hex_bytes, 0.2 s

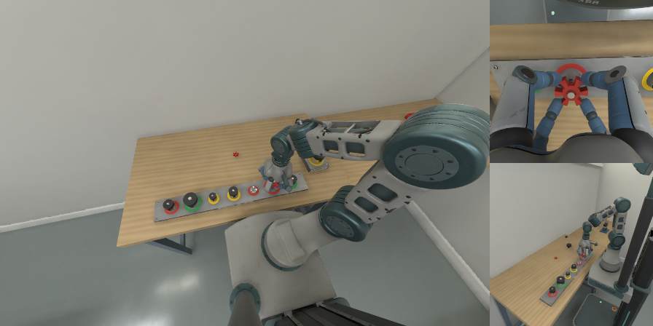R 123 622 322, 0 100 0, -83 0 56, 49, tips 0 -34 157, 34 0 157, 0 34 157, -34 0 157. Base. Head -12 56. Camera 685, 0 83 56, 100 0 0

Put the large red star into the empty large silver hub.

800803868800800800C90800800800800800800800800800800800800800800800800800
